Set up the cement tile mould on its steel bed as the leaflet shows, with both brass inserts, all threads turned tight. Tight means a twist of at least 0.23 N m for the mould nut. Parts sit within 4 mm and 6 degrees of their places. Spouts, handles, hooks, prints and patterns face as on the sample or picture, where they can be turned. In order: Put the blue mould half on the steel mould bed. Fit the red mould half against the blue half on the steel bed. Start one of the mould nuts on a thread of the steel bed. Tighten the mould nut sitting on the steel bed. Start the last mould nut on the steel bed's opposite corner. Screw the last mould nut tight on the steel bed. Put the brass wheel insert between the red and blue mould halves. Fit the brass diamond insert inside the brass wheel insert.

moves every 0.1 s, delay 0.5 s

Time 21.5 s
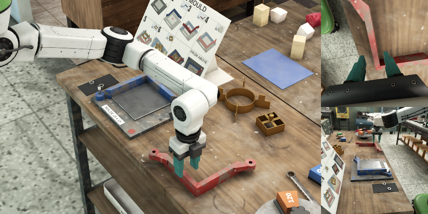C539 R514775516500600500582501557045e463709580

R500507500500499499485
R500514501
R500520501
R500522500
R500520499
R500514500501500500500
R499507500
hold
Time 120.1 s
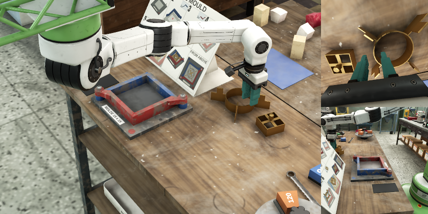C539 R572778599500600500452500588033e492703582

R500519500e504505494
R501513499
R500506500
R499503500
hold
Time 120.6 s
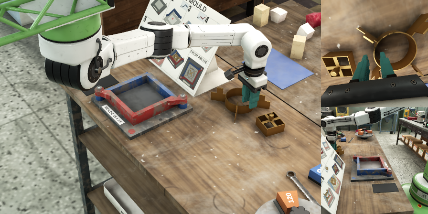C539 R571784599500600500452500588020e493706580

R500500500501500500480
R500499500
hold
hold
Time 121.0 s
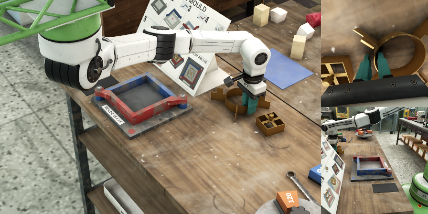C539 R572789599500600500452500588020e495707579

hold
hold
hold
R500501500500500500500
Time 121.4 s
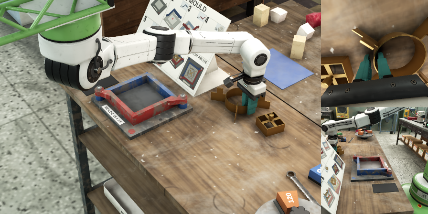C539 R572789599500600501452499588018e494707579

hold
hold
R500492500
R500482500
